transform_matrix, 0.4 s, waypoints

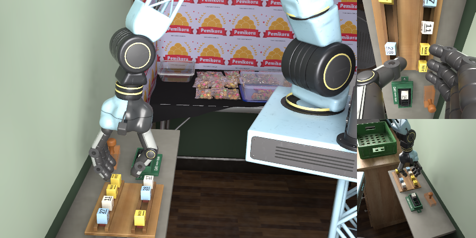R 433 343 91, 10 3 -99, 94 32 10, 38, tips 0 -31 176, 30 31 178, 0 30 178, -30 31 178. Camera -30 1165 599, 34 -86 -38, -93 -38 2
matrix: -0.323 0.942 0.096 0.433 0.947 0.321 0.030 0.343 -0.003 0.100 -0.995 0.091; gripper: 0.038; thumb: 0.000 -0.031 0.176; index: 0.030 0.031 0.178; middle: 0.000 0.030 0.178; ring: -0.030 0.031 0.178

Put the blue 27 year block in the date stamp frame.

matrix: -0.327 0.940 0.095 0.416 0.945 0.325 0.034 0.457 0.001 0.101 -0.995 0.089; middle: 0.000 0.031 0.179
